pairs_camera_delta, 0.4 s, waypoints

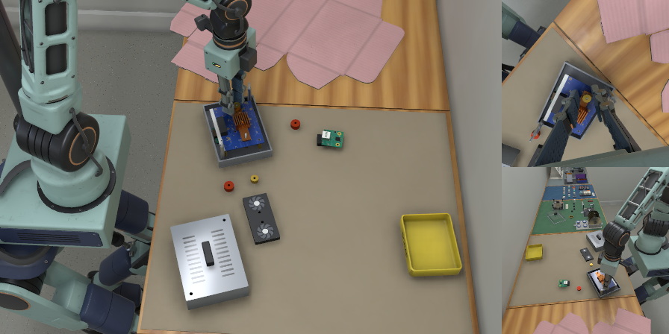R -37 -139 1449, 1 56 83, 53 -70 47, 25. Base. Camera 1176, -1 -57 -82

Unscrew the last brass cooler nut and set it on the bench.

position x=+6 y=-4 z=+3 rotation rx=+0.5 ry=+29.9 rz=+43.6 grip=-3 | base forward=+0 left=+0 turn_left=+0.0
